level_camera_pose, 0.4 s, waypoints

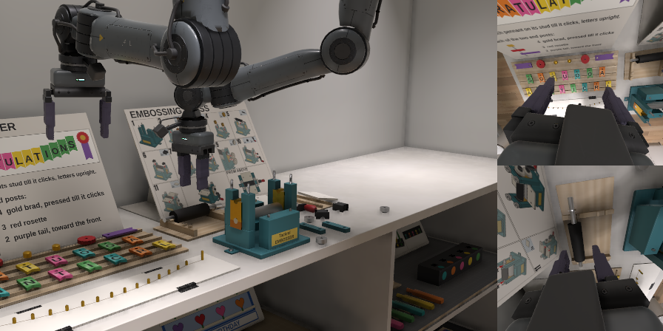R -129 309 1321, 1 100 -1, 77 -1 -63, 46. L -338 160 1120, -8 99 7, 88 3 47, 94. Base. Camera 413, 0 20 98, 100 -1 0
R468577580501600499577499437046 L416540530492599507588503547094 B500500500

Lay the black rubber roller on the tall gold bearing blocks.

R466592581500600500573500432046 L416540530493599507588503546094
